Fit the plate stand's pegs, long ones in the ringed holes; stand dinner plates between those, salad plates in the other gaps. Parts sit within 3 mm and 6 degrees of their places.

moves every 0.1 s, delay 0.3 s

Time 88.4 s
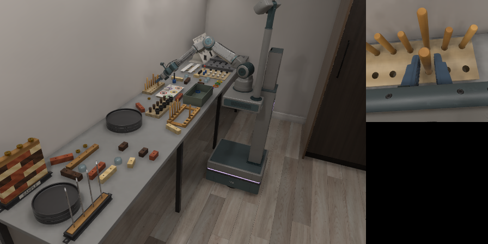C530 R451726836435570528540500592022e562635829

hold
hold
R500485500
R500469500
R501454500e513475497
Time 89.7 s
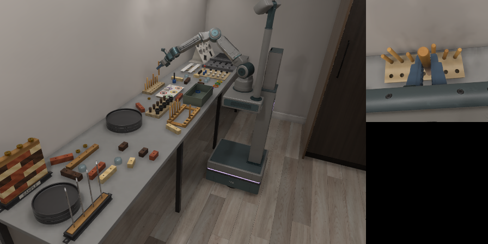C530 R455691826435570528540500592011e573614823

R522500449e503486480
R522500449e502488481
R522500449e502490479
R523500449e501491478
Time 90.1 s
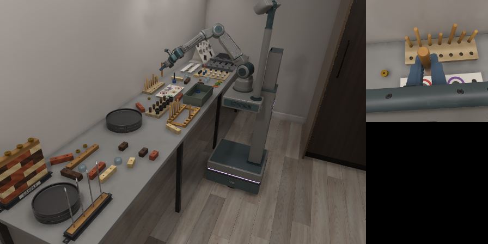C530 R464689804435570528540500592011e575606813

R523500449
R522500449
R522500449
R522500449
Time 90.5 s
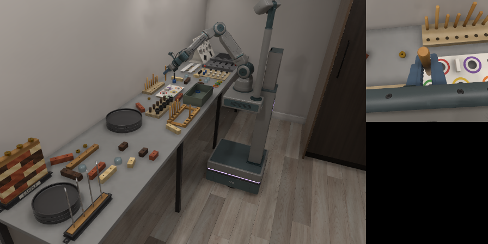C530 R473689782435570528540500592011e576601804

R522500449
R523500448e494501478
R523500449
R522500450
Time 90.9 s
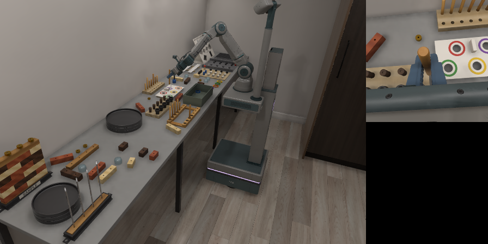C530 R481689760435570528540500592011e575600793

R522500449
R522500448
R522500449
R522500449e492510471
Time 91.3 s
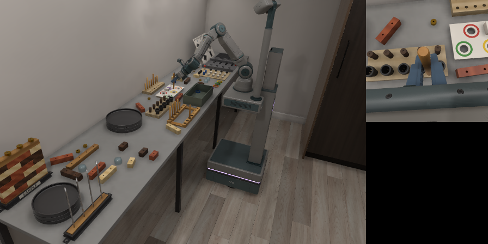C530 R490689738435570529540500592011e572601783

R523500449e492512470
R523500449
R522499449
R522500449
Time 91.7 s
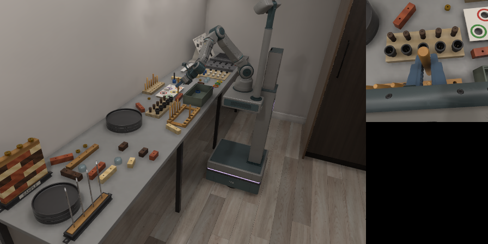C530 R499689716435571529540500592011e568605770

R522502449
R522509451
R520520456e495525463
R514535467e491529468
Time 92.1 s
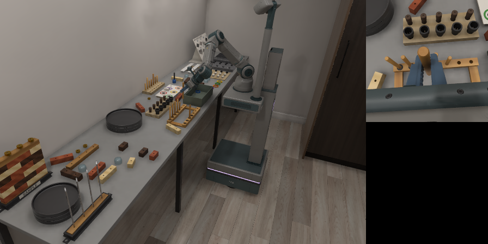C530 R508689694435571529540500592011e567610754

R509545478e490530474
R504546490
R501542497
R500535500
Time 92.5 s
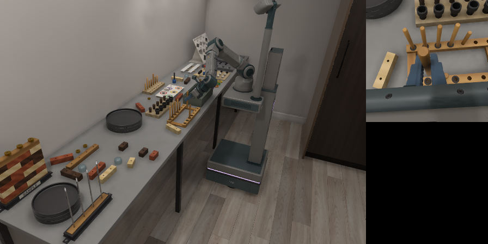C530 R514702679435570529540500591011e563622740

R501527500
R500515500
R500505501
hold
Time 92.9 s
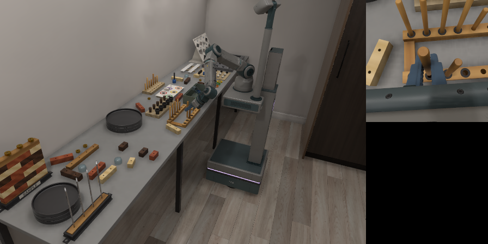C530 R514718678435570529540500592011e561629736

hold
hold
R501501501
R501503501
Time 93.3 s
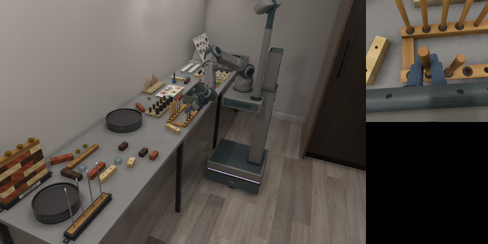C530 R514719678435571529540500592011e560630736

R501505501
R501506500
R500506500
R500506500
R500506500
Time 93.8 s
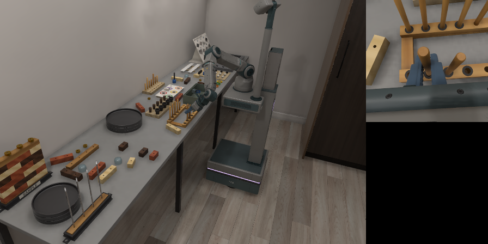C530 R514721679435571529540500592011e560631735

R500506500e497506500
R500506500
R500506500
R500505500
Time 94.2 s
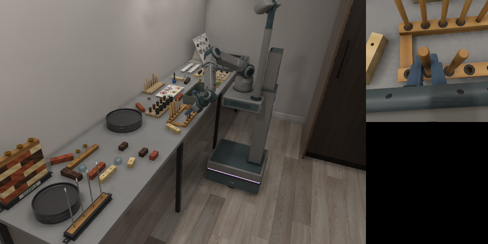C530 R514723679435571529540500592011e559633735

R500505500
R500505500
hold
hold
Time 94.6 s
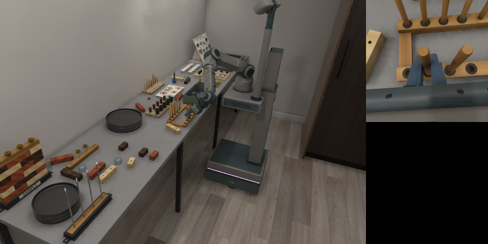C530 R514726679435571529540500592011e559634734

R500500500500500500500
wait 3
R500500500500500500511
hold
hold
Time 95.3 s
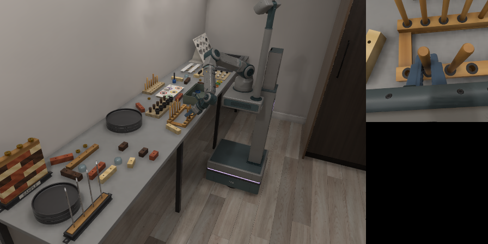C530 R514726678435570529540500592011e559635734

hold
R500498500
R504488499
R510475498499500499500
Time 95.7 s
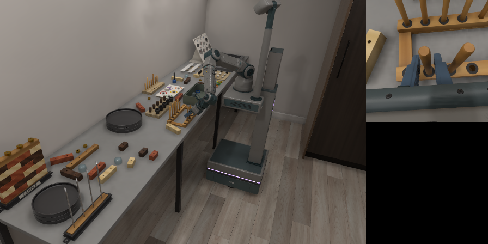C530 R514726678435570529540500592022e559635734

R514460497
R514452498500500500500e512472510
R503457511e507473519
R489468529
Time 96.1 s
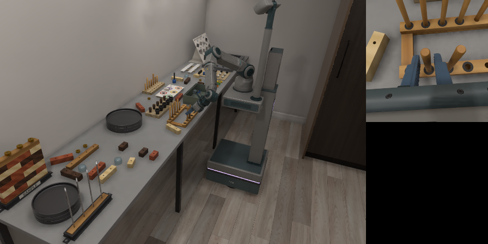C530 R518717677435571528540500592022e562628735

R476483543
R471494547
R469501547
R469502547e494491535
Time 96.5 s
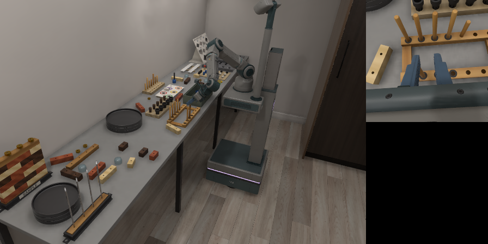C530 R515702687435571528540500592022e564617746

R469501548e494493535
R469501548e496493534
R469500547e498494532
R469500547
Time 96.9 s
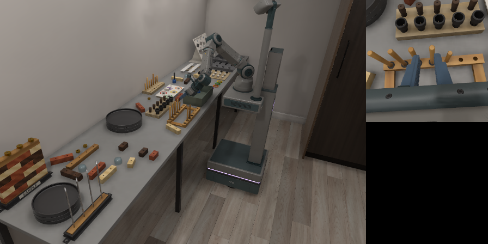C530 R502703708435571528540500592022e562613761

R469501548
R469501548
R469501547
R468501547e498502529
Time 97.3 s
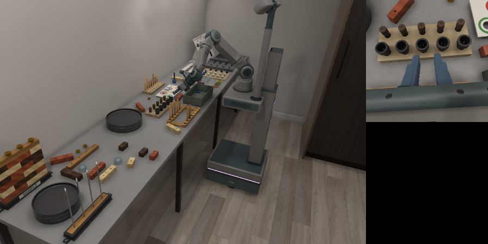C530 R490703728435571528540500592022e562610774

R468501548e497504529
R469501548e498505527
R469500547
R470500547
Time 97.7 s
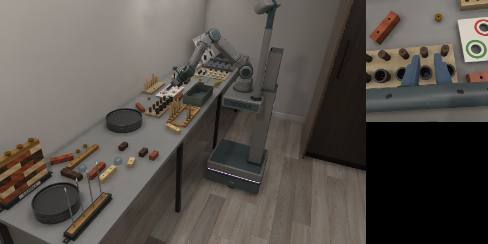C530 R477704749435571528540500592022e562611786

R469500548
R469501547
R469501547e495513523
R469501547e494515524
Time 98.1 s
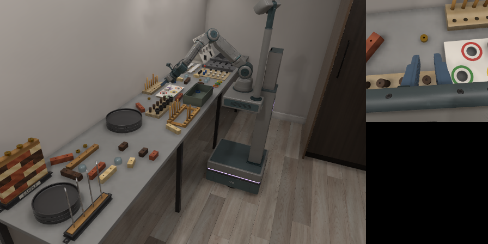C530 R465704769435571528540500592022e562613796

R469501548e494517522
R469501547e493518519
R469500546500500500500e493520518
R470500546e492522517
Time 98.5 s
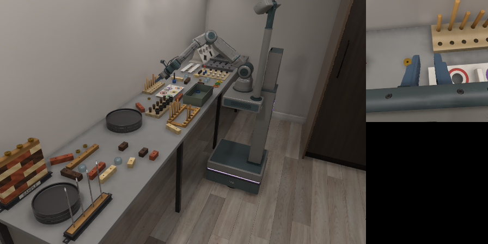C530 R452705790435571528540500592022e559619805

R475501538e493521514
R482500529
R490499515
hold
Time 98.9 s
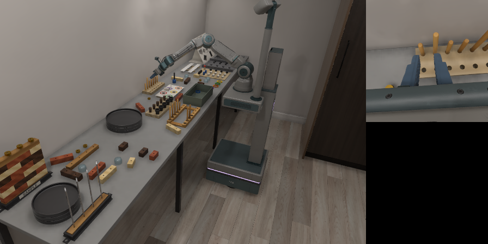C530 R440705809436571528540500591022e556628813

R500500500
hold
R499501500
R495513502
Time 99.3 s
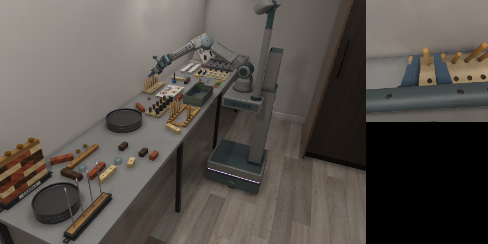C530 R438705813435571528540500592022e556631814

R489526504
R485537505
R483540505
R486535505
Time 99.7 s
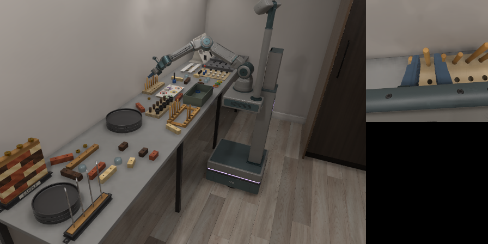C530 R436710814435571528540500592022e553635813

R490527504
R495514502
hold
hold
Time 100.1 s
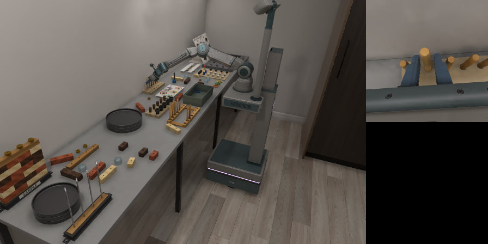C530 R430725816435571528540500592022e548648811

R500500500500500500478
R500500500
hold
hold
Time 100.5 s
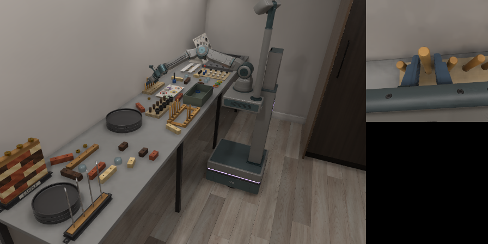C530 R429726816435571528540500592016e547649811

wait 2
R500485500e503494504
R500469500e506486505
R500454501e508479504
R501449499e509477503
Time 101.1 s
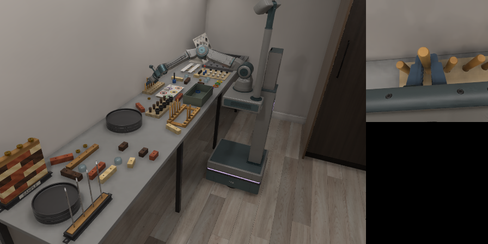C530 R429726816435571528540500592011e548648812

R503446495
R507448490
R513456478
R520467466
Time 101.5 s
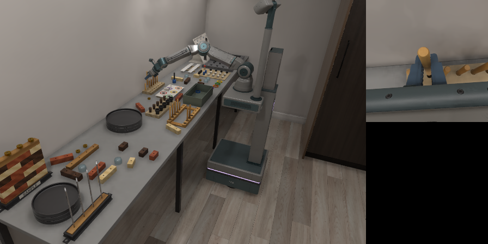C530 R429706816435571529540500592011e551638813

R525482457
R527493454e511475485
R528499452e509479484
R528500452e508481482
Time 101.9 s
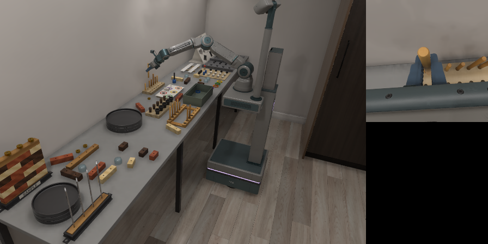C530 R436690805435570529540500592011e557624808

R528499452e507483480
R528500452e507485480
R528500452e506487479
R528500452e505489478
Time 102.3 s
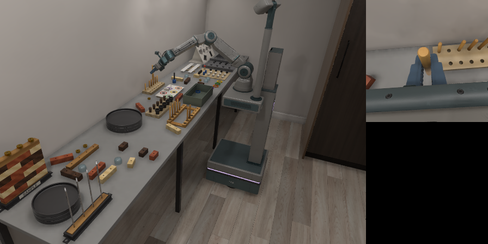C530 R447689784435570528540500592011e560616801

R528500452e504491478
R528500453
R528499453
R529500452
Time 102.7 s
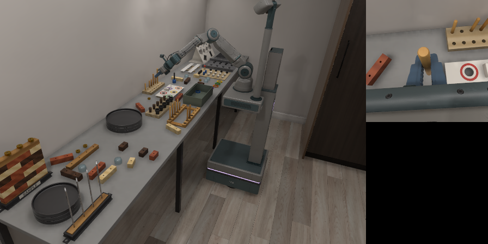C530 R458689763435571528540500592011e562611791

R528500452
R528500452e501500476
R528499453e500502476
R528500453e500503474
